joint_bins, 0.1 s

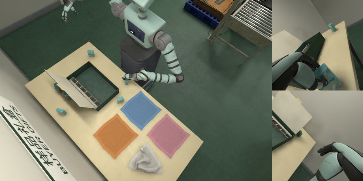R joints 30 131 -6 113 136 -66 45, 422 -369 396, 0 0 -100, 100 0 0, 81, tips 13 -10 103, 18 89 104, 3 90 105. L joints 10 58 -19 133 81 -61 15, 362 167 68, 2 -25 -97, -64 74 -20, 25, tips 13 -20 105, 18 -57 105, 4 -57 105. Torso joints 237. Base. Camera 832 601 1257, -34 -23 -91, -69 72 7

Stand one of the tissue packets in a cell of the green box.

128 128 128 128 128 128 128 255 128 128 128 128 128 128 128 128 128 128 128 128 128 128 128 128 57 128 129 128 128 127 128 128 129 128 128 128 128 128
